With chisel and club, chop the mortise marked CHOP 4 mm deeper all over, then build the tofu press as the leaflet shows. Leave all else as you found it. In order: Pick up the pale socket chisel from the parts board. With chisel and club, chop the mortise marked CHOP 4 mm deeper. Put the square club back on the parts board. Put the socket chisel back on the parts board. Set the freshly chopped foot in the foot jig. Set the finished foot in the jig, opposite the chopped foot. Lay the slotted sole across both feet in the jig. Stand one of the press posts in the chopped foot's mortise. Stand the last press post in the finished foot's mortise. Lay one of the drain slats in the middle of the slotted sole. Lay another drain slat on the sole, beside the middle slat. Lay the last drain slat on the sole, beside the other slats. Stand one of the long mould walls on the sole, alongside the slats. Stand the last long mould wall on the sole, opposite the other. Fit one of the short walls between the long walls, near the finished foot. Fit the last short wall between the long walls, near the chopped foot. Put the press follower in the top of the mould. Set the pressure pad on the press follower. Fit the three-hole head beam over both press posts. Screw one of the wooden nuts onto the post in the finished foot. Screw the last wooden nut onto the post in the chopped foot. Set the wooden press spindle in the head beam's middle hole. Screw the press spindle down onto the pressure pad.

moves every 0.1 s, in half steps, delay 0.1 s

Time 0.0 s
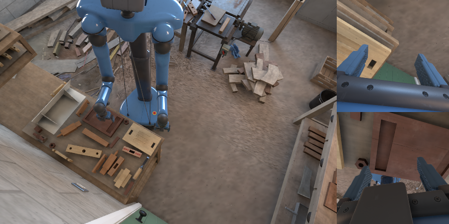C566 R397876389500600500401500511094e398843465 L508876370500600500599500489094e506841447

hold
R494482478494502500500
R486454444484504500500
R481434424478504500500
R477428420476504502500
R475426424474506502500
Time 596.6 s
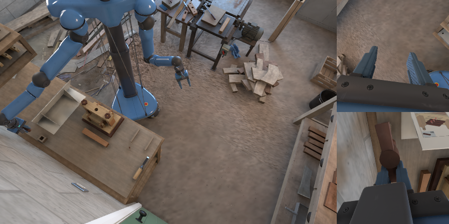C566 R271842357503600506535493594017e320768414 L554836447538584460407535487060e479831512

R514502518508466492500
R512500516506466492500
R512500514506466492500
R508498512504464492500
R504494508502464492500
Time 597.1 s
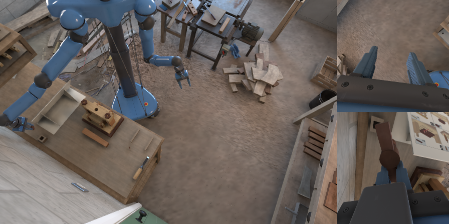C566 R276843362507598516498484599017e321770413 L554836447538584460407535487060e479831512

R502496506500466494500
R500494502498466494500
R500494502498464494500
R498492500496464496500
R498494500496464496500
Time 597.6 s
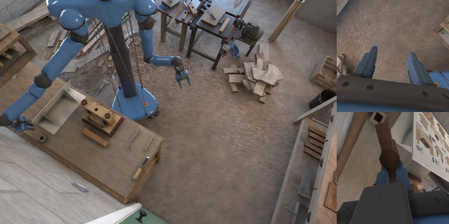C566 R276842363507598517464486592017e322772414 L554836447538584460407535487060e479831512

R496492498496464496500
R494492496496466496500
R494492496496466496500
R494490496494464496500
R496490496494464496500
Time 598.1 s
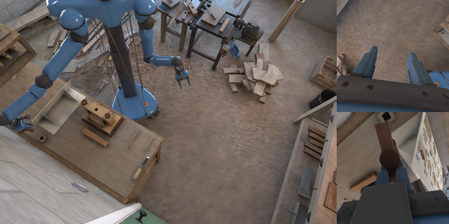C566 R274840362506599516435492575017e322773414 L554836447538584460407535487060e479831512

R494492496494464498500
R494490496494466498500
R494490496494466498500
R494490496494464498500
R494492496496464498500
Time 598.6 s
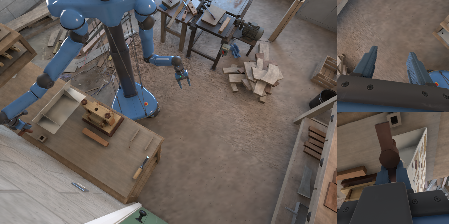C566 R273838361504599512415497552017e322775415 L554836447538584460407535487060e479831512

R494490496496464500500
R492488494494464500500
R494490494494466500500
R494488496494466500500
R494490496496464500500
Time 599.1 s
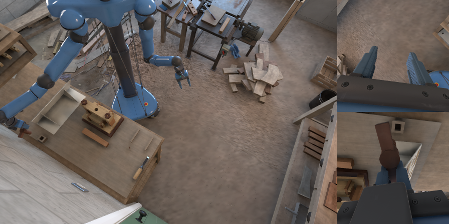C566 R271835359501600507402500518017e322777416 L554836447538584460407535487060e479831512

R492488496496464502500
R494488494494464502500
R494488496496464502500
R494488496496464502500
R494488496496464502500
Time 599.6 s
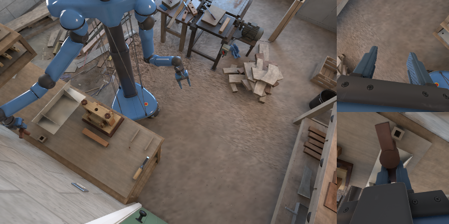C566 R269832358498600503402498483017e322779417 L554836447538584460407535487060e479831512

R494488496496464502500
R494488496496466504500
R494488496496466504500
R494488496496464504500
R494486498496464504500
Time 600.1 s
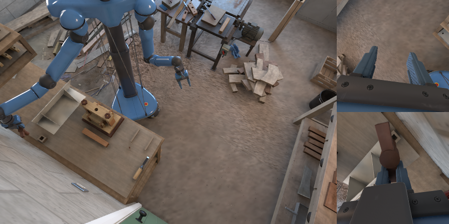C566 R268830357495600499411495454017e322780418 L554836447538584460407535487060e479831512

R494488498498464504500
R494488498498466504500
R494486498498466506500
R494486498498464506500
R496486498498464506500
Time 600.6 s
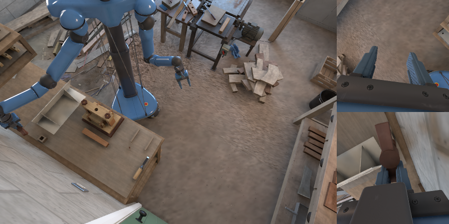C566 R266826356492599494432490427017e322782419 L554836447538584460407535487060e479831512

R496486498498464506500
R496488498498466506500
R494486498498466506500
R496486498500464508500
R496488498500466508500
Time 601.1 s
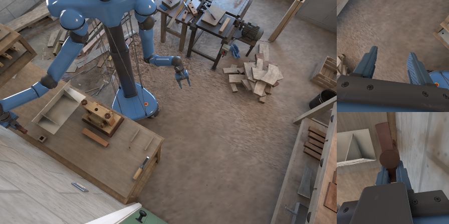C566 R264822355489599488465485408017e323784420 L554836447538584460407535487060e479831512

R498494500500480504500
hold
hold
R502498500
B501504499
B502511497
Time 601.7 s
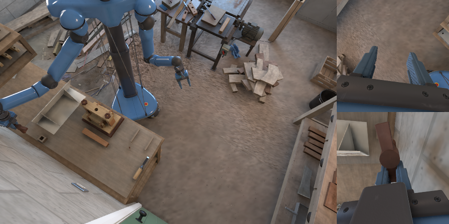C566 R264821355487598487477484404017e323784420 L554836447538584460407535487060e479831512

B504518495
B505525493
B506533491
B508540490
B510546488
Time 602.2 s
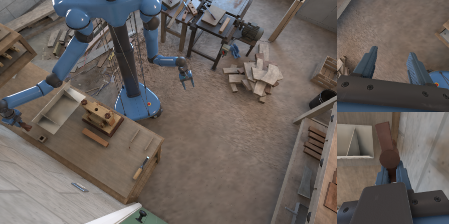C566 R271822360488598487475485405017e332784424 L563836445537584459407536489060e491831512

B511551486
B511556485
B512559484
B514563483
B514566482
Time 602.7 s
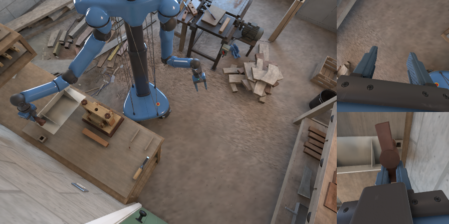C566 R293821371487598488470485406017e357784431 L589836440535584457407536494060e520831511

B514568482
B515569481
B515569481
B514569481
R498500500 B514567482
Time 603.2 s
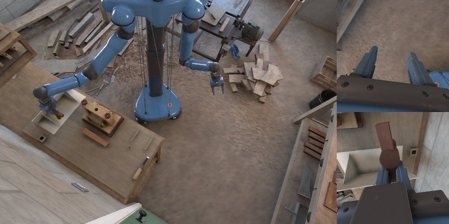C566 R325821384486598489462484409017e395784441 L625836431531584455406535501060e565831506

B514565483
B513561484
B512558484
B511553485
B510548487
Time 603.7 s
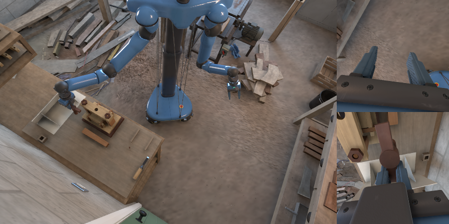C566 R351821394485598490457484411017e424784445 L654836421528584453407535507060e598831500

B509542489
B507536490
B506529492
B504521494
B503514496
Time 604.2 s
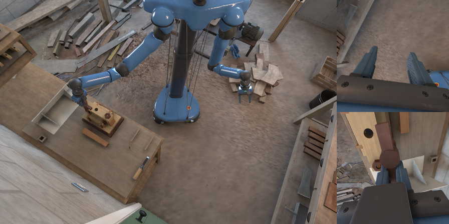C566 R366821398484598491453484413017e439784447 L670836414526584452407535511060e613831496

B501507498
hold
hold
hold
hold
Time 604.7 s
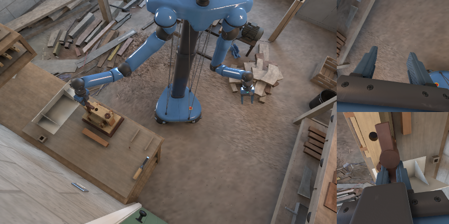C566 R369821399485598491453484413017e442784447 L672836413526584452407535511060e617831495

hold
R516528518508502488500
R524558534514502476500
R520566532512502478500
R512554520508502486500
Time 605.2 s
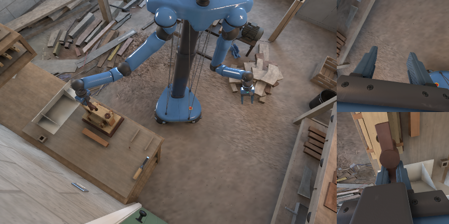C566 R372827403493600496451493413017e441783448 L673836413526584452407535511060e617831495

R506532510
R504508502
hold
hold
hold
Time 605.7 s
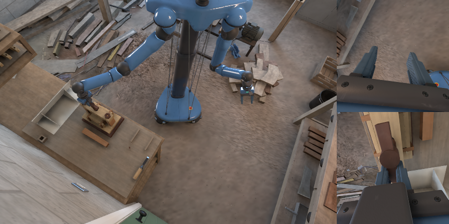C566 R373835405499600500450500413017e441783448 L672836413526584452407535511060e617831495

hold
R496500500
hold
hold
hold
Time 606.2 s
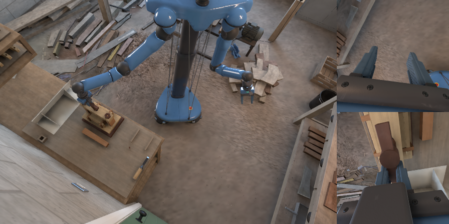C566 R373835405499600500450500413017e441782448 L672836413526584452407535511060e617831495

R504500502
R506500502500500498500
hold
R502500500
hold
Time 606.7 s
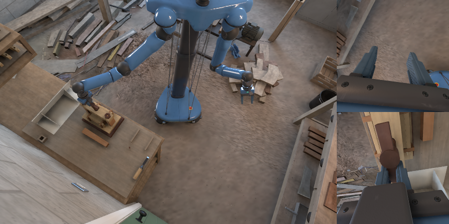C566 R374835406500600500450500413017e441783448 L672836413526584452407535511060e617831495

hold
hold
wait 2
R502498502
hold
hold
